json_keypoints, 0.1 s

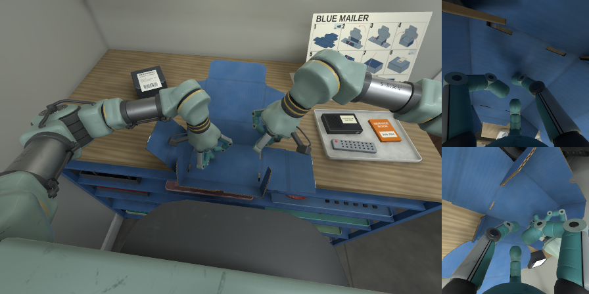R 437 -54 976, 1 34 -94, -7 94 34, 10, tips 0 0 146, 17 9 108, -17 10 108. L 437 82 877, 0 -18 -98, 66 74 -14, 10, tips 0 0 146, 16 -10 108, -17 -10 108. Base. Head 7 55. Camera 96 9 1430, 57 7 -82, 13 -99 0
{"right": {"points": [435.9, -95.0, 1088.8, 438.3, -68.0, 971.0, 436.3, -40.1, 981.1], "thumb": [0.0, -0.2, 146.3], "index": [16.7, 9.2, 108.1], "middle": [-16.6, 9.9, 108.0]}, "left": {"points": [437.6, 103.9, 995.1, 447.1, 93.4, 875.0, 427.5, 71.3, 879.1], "thumb": [0.0, -0.4, 146.1], "index": [16.3, -9.6, 108.3], "middle": [-16.6, -9.9, 108.4]}, "base": [0.0, 0.0, 0.000], "head": [0.128, 0.959]}

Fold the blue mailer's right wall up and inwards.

{"right": {"points": [426.3, -126.8, 1084.0, 431.0, -92.6, 968.0, 428.9, -64.8, 980.1], "thumb": [0.0, 0.4, 146.4], "index": [16.8, 9.2, 108.0], "middle": [-16.7, 10.0, 107.9]}, "left": {"points": [437.7, 104.9, 989.2, 450.6, 98.8, 868.3, 424.1, 68.9, 873.7], "thumb": [0.0, 16.1, 153.7], "index": [16.1, -9.2, 108.6], "middle": [-16.2, -9.6, 108.5]}, "base": [-0.1, 0.0, 0.000], "head": [0.130, 0.958]}
